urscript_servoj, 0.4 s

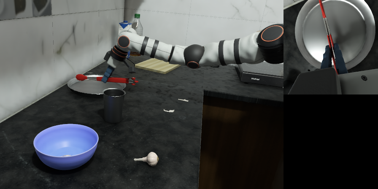R joints 42 58 46 36 -77 7, 411 -672 870, 31 -30 -90, -70 -71 0, 11. Torso joints 690. Camera 839 284 1215, -51 -78 -36, -85 52 8
servoj([0.7414, 1.0095, 0.7968, 0.6337, -1.3374, 0.1291])
rq_move(227)
set_torso([0.690])

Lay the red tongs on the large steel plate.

servoj([0.7435, 1.0231, 0.8210, 0.6405, -1.3625, 0.1356])
rq_move(240)
set_torso([0.660])
